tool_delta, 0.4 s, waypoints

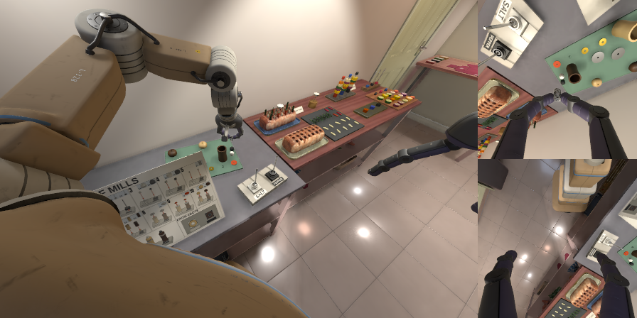R 324 239 148, 0 100 0, -87 0 50, 126, tips 0 -74 146, 0 74 147. L -31 422 500, 3 93 37, -99 -1 11, 7, tips 0 12 146, 0 -11 147. Base. Head 30 48. Camera 678, 0 75 67, 100 0 0

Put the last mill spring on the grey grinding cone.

R500499500 L521351527510500523493t500495498i500509497 B500500500
